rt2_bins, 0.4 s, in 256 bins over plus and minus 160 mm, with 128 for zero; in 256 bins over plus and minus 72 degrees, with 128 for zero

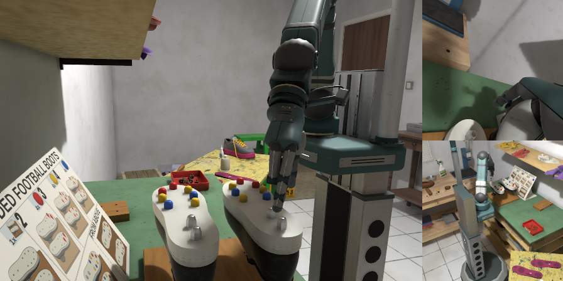R 416 472 242, 0 0 -100, 62 78 0, 64, tips 15 -8 124, 15 99 126, 6 43 74. Base. Camera 638 882 409, -24 -95 -19, -97 24 1

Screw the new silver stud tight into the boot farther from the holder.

0 129 128 125 125 124 135 168 129 141 114 128 117 117 128 128 128 128 128 128
